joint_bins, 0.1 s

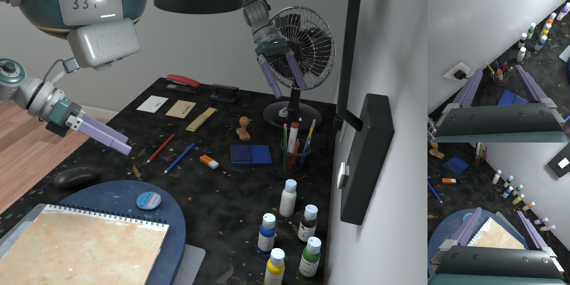R joints 96 44 -130 121 8 -11 -134, 325 -5 254, 29 75 -60, 93 -8 35, 80. L joints 79 130 -116 126 44 -13 -145, 232 452 249, 72 12 -68, 16 -99 0, 77. Torso joints 645. Camera 918 -72 642, -76 34 -56, 40 92 1

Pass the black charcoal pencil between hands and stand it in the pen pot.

128 128 128 128 128 128 128 255 128 128 128 128 128 128 128 255 128
